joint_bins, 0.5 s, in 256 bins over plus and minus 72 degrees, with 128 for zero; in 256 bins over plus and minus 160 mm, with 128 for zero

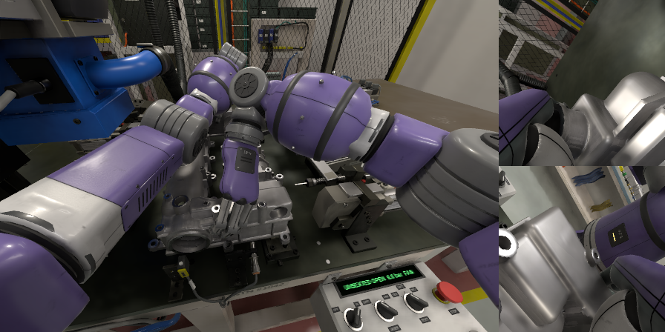R joints 120 -10 -83 70 130 -105 -139, 342 166 999, -23 38 -90, -80 -60 -5, 33, tips 17 36 121, 22 84 126, 5 84 128, -13 84 121. L joints 110 18 -19 32 -9 -88 17, 694 423 1012, -26 26 -93, -80 -60 6, 58, tips 17 -20 126, 21 -92 125, 5 -93 126, -12 -93 122. Torso joints 388. Base. Head 26 39. Camera 180 39 1278, 70 34 -63, 43 -90 0

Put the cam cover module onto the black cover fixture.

126 128 127 128 126 129 127 47 128 128 128 128 128 128 128 128 128 128 128 128 126 128 128 128 128 130 129 113 128 128 128 128 128 128 128 128 128 128 128 128 128 128 128 128 128 128
